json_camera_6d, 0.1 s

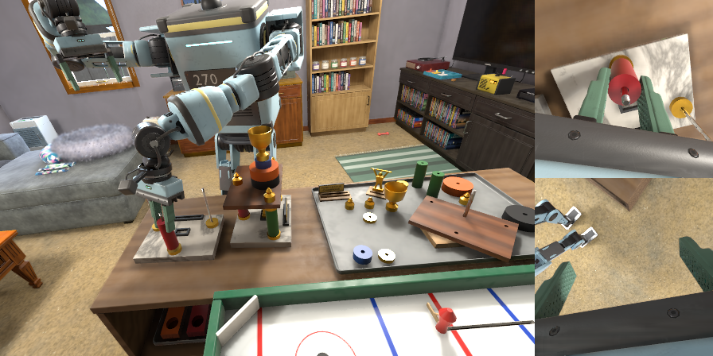R -506 -288 761, 28 90 34, -66 44 -61, 110. L -249 113 618, 0 93 36, -87 -17 45, 29. Base. Camera 1301, -10 -85 -52
{"right": {"position": [-0.506, -0.288, 0.761], "rotation": [0.699, 0.050, -0.713, -0.658, 0.437, -0.614], "gripper": 0.110}, "left": {"position": [-0.249, 0.113, 0.618], "rotation": [-0.486, 0.310, -0.817, -0.874, -0.175, 0.454], "gripper": 0.029}, "base": [0.000, 0.000, 0.000]}

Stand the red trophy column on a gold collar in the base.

{"right": {"position": [-0.506, -0.288, 0.762], "rotation": [0.699, 0.050, -0.713, -0.657, 0.437, -0.614], "gripper": 0.110}, "left": {"position": [-0.249, 0.118, 0.621], "rotation": [-0.487, 0.309, -0.817, -0.874, -0.175, 0.454], "gripper": 0.027}, "base": [0.000, 0.000, 0.000]}
